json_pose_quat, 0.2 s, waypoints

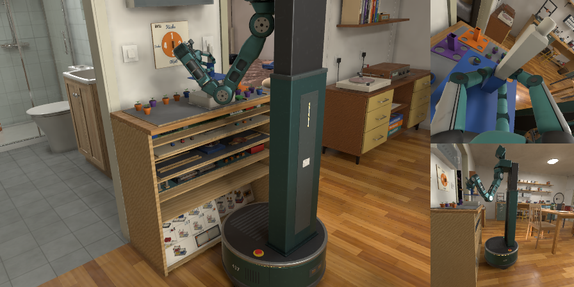R 415 18 1033, -3 -92 -39, -100 2 1, 27, tips 0 -29 154, 16 9 155, -16 9 155. Base. Camera -976 1150 1307, 72 -59 -37, -65 -76 -4
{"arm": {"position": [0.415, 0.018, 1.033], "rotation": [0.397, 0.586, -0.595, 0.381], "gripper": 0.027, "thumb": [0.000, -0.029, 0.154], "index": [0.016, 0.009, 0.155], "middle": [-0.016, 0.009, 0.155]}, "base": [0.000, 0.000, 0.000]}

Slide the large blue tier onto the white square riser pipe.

{"arm": {"position": [0.416, 0.018, 0.973], "rotation": [0.396, 0.587, -0.595, 0.381], "gripper": 0.013, "thumb": [0.000, -0.012, 0.147], "index": [0.010, 0.005, 0.152], "middle": [-0.009, 0.005, 0.152]}}
